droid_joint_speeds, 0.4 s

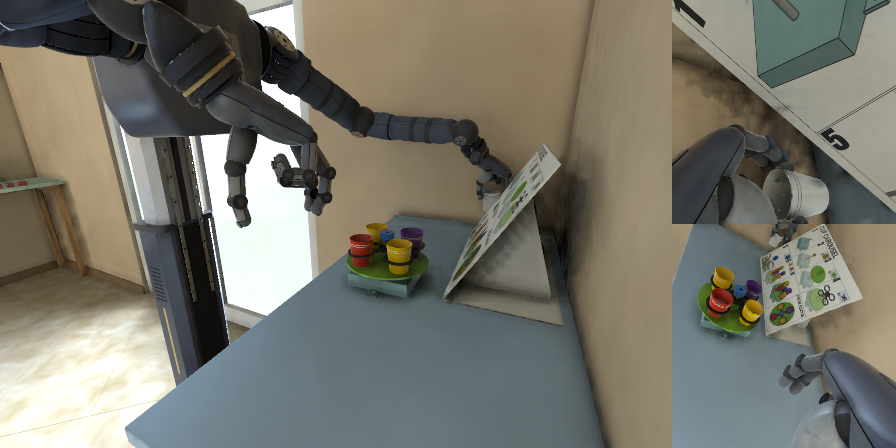R joints 61 76 -72 128 86 -50 -11, 406 -214 244, 0 0 -100, 50 87 0, 70, tips 15 4 124, 24 89 125, 6 89 125, -10 40 66, -21 39 60. L joints 34 51 -35 70 24 -59 27, 594 552 105, -12 33 -94, -95 -31 1, 40, tips 15 -19 124, 24 -74 125, 6 -74 125, -10 -43 56, -22 -42 51. Torso joints 802. Base. Camera 634 -495 336, -46 83 -30, 88 47 -4

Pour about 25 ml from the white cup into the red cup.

[0.00, 0.00, 0.00, 0.00, 0.00, 0.00, 0.00, 0.27, 0.000, 0.000, 0.000, 0.000, 0.000, 0.000, 0.000, 0.000, 0.000, 0.000, 0.000, 0.000, 0.000, 0.000, 0.000, -0.05, -0.18, -0.05, -0.34, -0.15, 0.30, 0.05, 0.75, 0.000, 0.000, 0.000, 0.000, 0.000, 0.000, 0.000, 0.000, 0.000, 0.000, 0.000, 0.000, 0.000, 0.000, 0.000, -0.001, 0.000, 0.000, 0.000]
